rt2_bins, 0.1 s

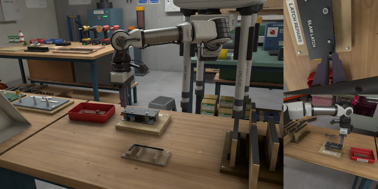R 818 -135 84, 0 1 -100, 97 25 0, 8. Base. Camera 1494 338 404, -81 -48 -33, -50 87 -4

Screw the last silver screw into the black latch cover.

0 128 128 128 128 128 128 255 128 128 128
